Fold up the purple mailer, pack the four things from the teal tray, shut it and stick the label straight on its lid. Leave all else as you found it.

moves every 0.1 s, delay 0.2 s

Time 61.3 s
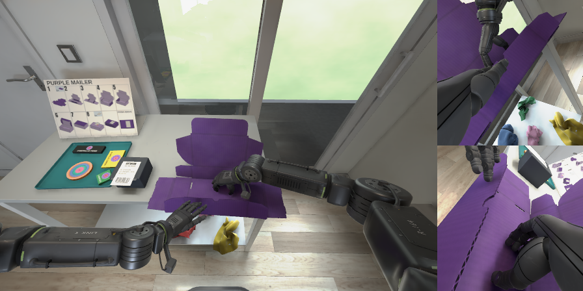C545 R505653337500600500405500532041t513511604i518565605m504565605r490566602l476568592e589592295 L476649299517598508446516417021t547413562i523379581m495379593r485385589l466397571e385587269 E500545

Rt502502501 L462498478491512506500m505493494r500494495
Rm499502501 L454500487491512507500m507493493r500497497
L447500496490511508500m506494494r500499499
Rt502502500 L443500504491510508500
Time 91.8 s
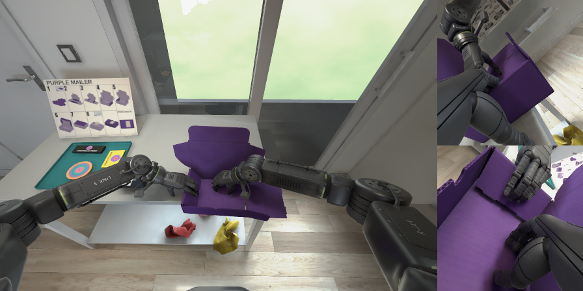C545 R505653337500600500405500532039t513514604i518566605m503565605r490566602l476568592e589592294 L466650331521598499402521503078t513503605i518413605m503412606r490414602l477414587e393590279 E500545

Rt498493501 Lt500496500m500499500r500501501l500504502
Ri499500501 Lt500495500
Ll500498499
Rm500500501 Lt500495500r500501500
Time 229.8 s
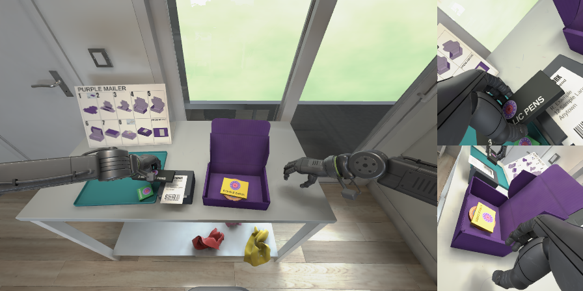C545 R563621328488599508417486553040t513513604i518566605m503565605r489566602l477567592e627560254 L445625335499600501488501401040t513486604i518434605m503434605r490434602l477438592e381556274 E500545

L563500483500505499500e541500547
L564502489500505500500e548501550
L565502492500504500500e553502547
L565503493500504499500e557505542
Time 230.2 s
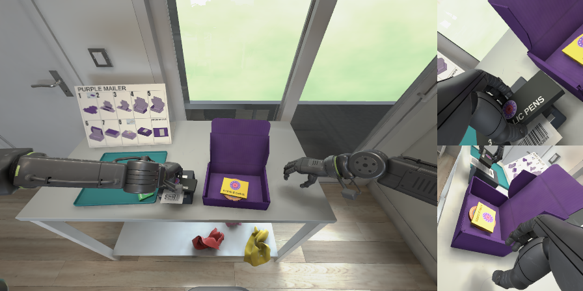C545 R563621328489599508417486553040t513513604i518566605m503565605r489566602l477567592e627560254 L467625328500600500483500402040t513486604i518434605m503434605r490434602l477438592e390556287 E500545

L565503493500504499500e560501538
L564503495500504499500e563496533
L561503500500504500500e564492527
Re500500501 L555504510e558495519
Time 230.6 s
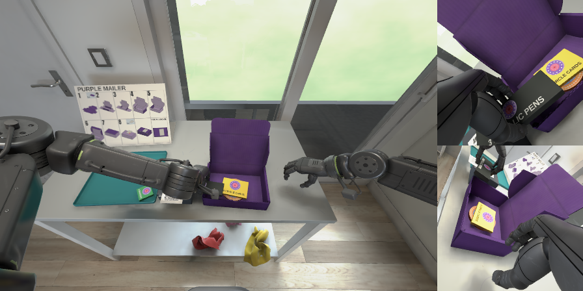C545 R563621328488599508417486553040t513513604i518566605m503565605r489566602l477567592e627560254 L490626325499600500478500402040t513486604i518434605m503434605r490434602l477438592e410557302 E500545

L548505521e549502513
L543505531
L537504533
L524503524
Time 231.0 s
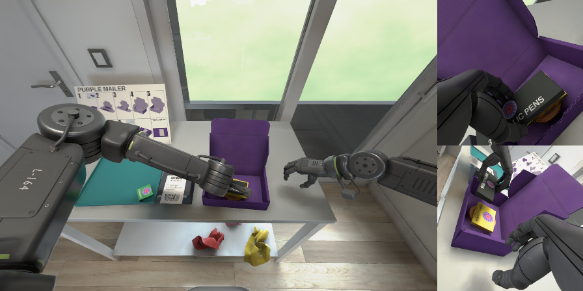C545 R563621328488599508417486553040t513513604i518566605m503565605r489566602l477567592e627560254 L509628330499600499475499403040t513486604i518434605m503434605r490434602l477438592e431556311 E500545

hold
L501499504
hold
Lt501480496m501507499
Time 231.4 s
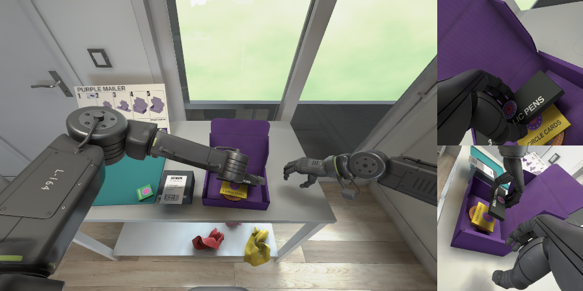C545 R563621327488599508417486553040t513513604i518566605m503565605r489566602l477567592e627560254 L518630337499600499475499403040t513486604i518434605m503434605r490434602l477438592e440558312 E500545

hold
hold
L498499499
L497499499
hold
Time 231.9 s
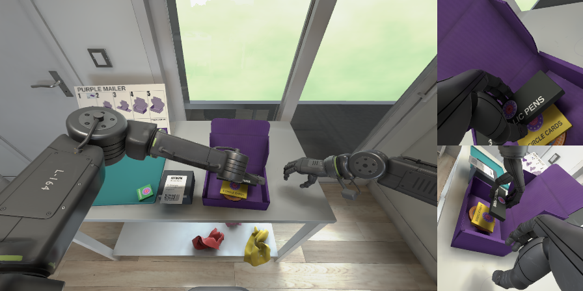C545 R563621327488599508417486553040t513513604i518566605m503565605r489566602l477567592e627560254 L518630338499600500475500403040t513486604i518434605m504434605r490434602l477438592e440558312 E500545

hold
hold
L499517500
L499533502
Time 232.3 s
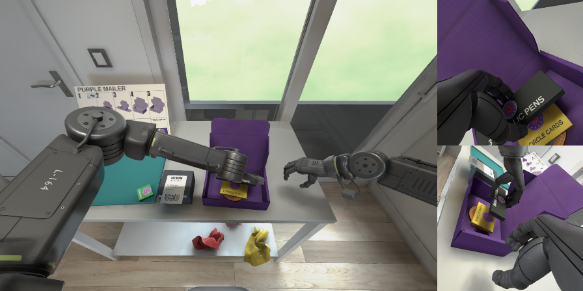C545 R563621327488599508417486553040t513513604i518566605m503565605r489566602l477567592e627560254 L517630338499600500475500403040t513486604i518434605m504434605r490434602l477438592e440558312 E500545

L499542502
L498539502
L499531500
L499522499
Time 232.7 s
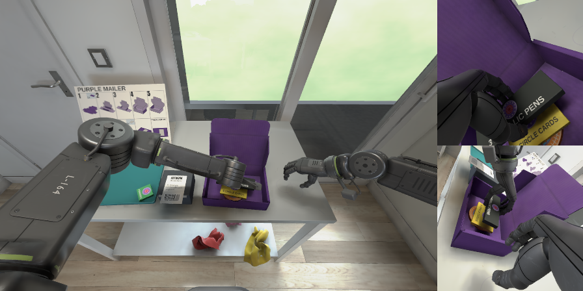C545 R563621327488599508417486553040t513513604i518566605m503565605r489566602l477567592e627560254 L517641339499600499475499403040t513486604i518434605m504434605r490434602l477438592e441564311 E500545

L499512498
L499505499
L499501499
hold
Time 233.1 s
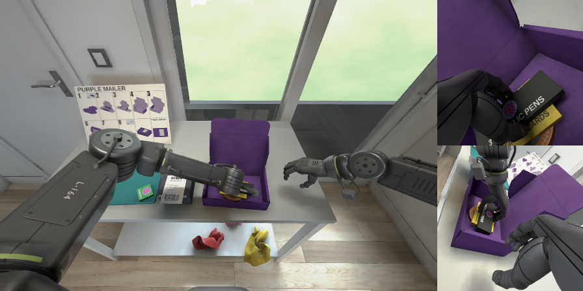C545 R563621327488599508417486553040t513513604i518566605m503565605r489566602l477567592e627560254 L517648339499600500475499403040t513486604i518434605m504434605r490434602l477438592e443571311 E500545

hold
Lt501489498i499505499m500503499r500502500
Lt500501500i500501500m500501500r500501500
Li500499500m500499500r500499500l500499500
Lt500501500i500498500m500498500r500498500l500498500
Lt500501500i500497500m500497500r500497500l500497500
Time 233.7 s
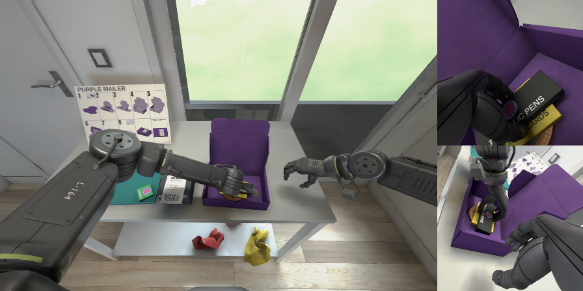C545 R563621327488599508417486553040t513513604i518566605m503565605r489566602l477567592e627560254 L517648339499600500475500403041t513487604i518433605m504434605r490434602l477438592e443571311 E500545

Lt500502500i500497500m500497500r500496500l500496500
Lt499509500i500492500m500492500r500492500l500488499
Lt499513500i500488500m500488500r500488500l500484497
Li500491500m500491500
Lt500506500m500494500
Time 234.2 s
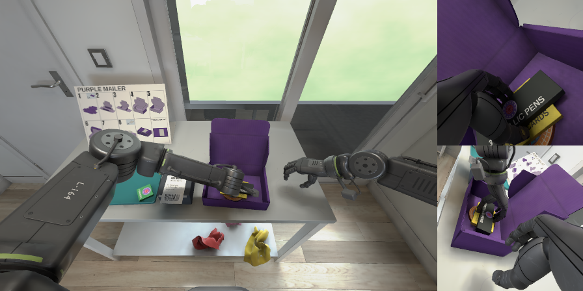C545 R563621327488599508417486553040t513513604i518566605m503565605r489566602l477567592e627560254 L517648339499600500475500403050t513491605i518429605m504429605r490429602l477432592e443571311 E500545

Lm500498500
hold
Lt500499500
hold
L499494499
L498484498
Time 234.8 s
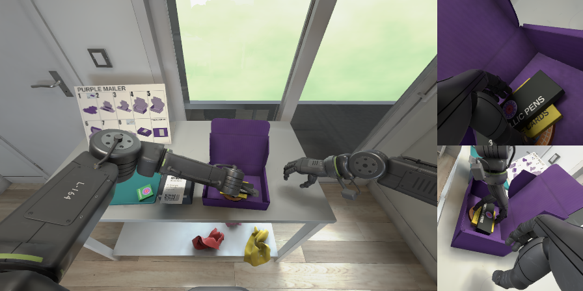C545 R563621327488599508417486553040t513513604i518566605m503565605r489566602l477567592e627560254 L517648339499600500475500403070t512502605i518420605m504419605r490420602l477419589e443571311 E500545

L497469495e494479503
L495455491e489471503
L488452483e481469501
Re500501501 L476460472m500501500e472473498
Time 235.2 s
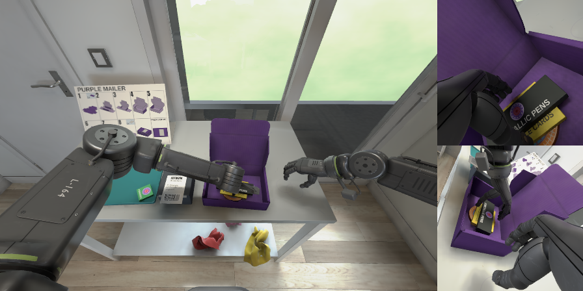C545 R563621327488599508417486553040t513513604i518566605m503565605r489566602l477567592e627560254 L516642338499600500475500403069t513501605i518420605m504419605r490420602l477419589e441568311 E500545

L462472466500501500500e462478495
L451484466500503500500e451485490
L443490475499507500500e440487482
L438494487499512500500e434485474
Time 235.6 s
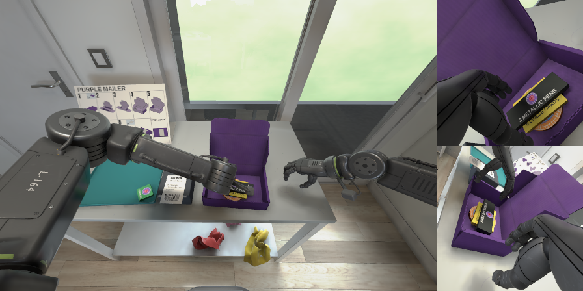C545 R563621327488599508417486553040t513513604i518566605m503565605r489566602l477567592e627560254 L507628329500600501475501403069t513501605i518420605m504420605r490420602l477419589e432558311 E500545

L435496497499515500500
L434497502499516501500
L434497503499517501500
L435497504499517500500
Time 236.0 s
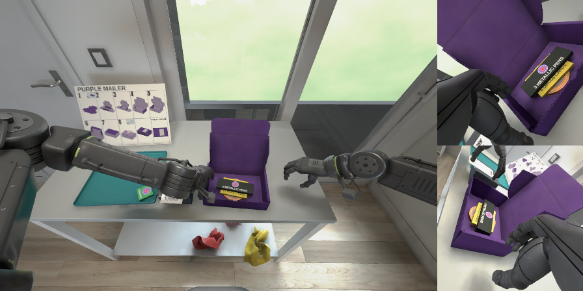C545 R563621328488599508417486553040t513513604i518566605m503565605r489566602l477567592e627560254 L486626325500600500461500408069t513501605i518420605m504420605r490420602l477419589e410553302 E500545

L435497504500518500500l499500500e447498443
L435498506500518500500e455505443
L437500507500520500500e465510448
L441501509500521500500e474511456
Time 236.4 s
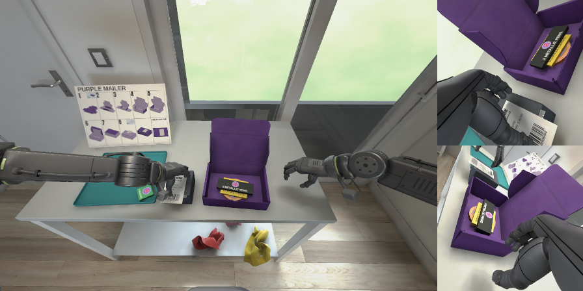C545 R563621328488599508417486553040t513513604i518566605m503565605r489566602l477567592e627560254 L463626327500600500442500419069t513501605i518420605m504420605r490420602l477419589e388550284 E500545

L445502511500522500500e484511469
L449502511500523500500
L453506511501523500500
L456514510501522500500
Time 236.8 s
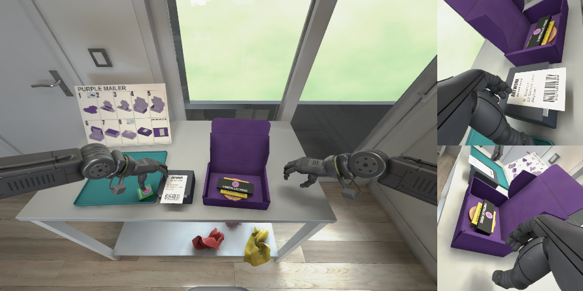C545 R563621328488599508417486553040t513513604i518566605m503565605r489566602l477567592e628560254 L443626330500600499423499436069t513501605i518420605m504420605r490420602l476419589e378554267 E500545

L465526507500517500500
L479539504500510500500
L492538501
L498524500
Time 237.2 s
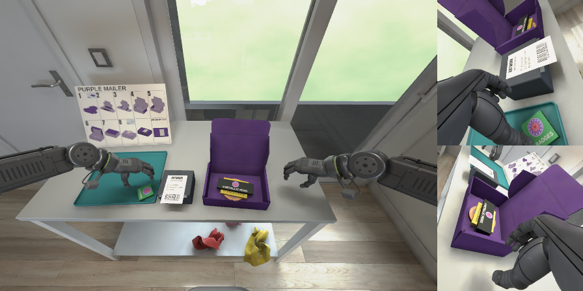C545 R563621328488599508417486553040t513513604i518566605m503565605r489566602l477567592e628560254 L428633334500600499410500456069t513501605i518420605m504420605r490420602l476419589e376558265 E500545

L500509499
hold
hold
hold
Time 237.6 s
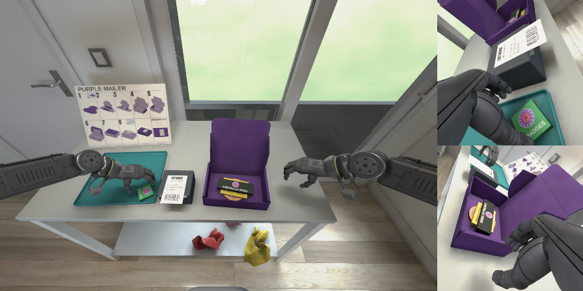C545 R563621328488599508417486553040t513513604i518566605m503565605r489566602l477567592e627560254 L427641334500600500409500458069t513501605i518420605m504420605r490420602l476419589e378561268 E500545

hold
hold
L501499499
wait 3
L497509500500497500500t500499500i500502500m500501500r500501500l500501501
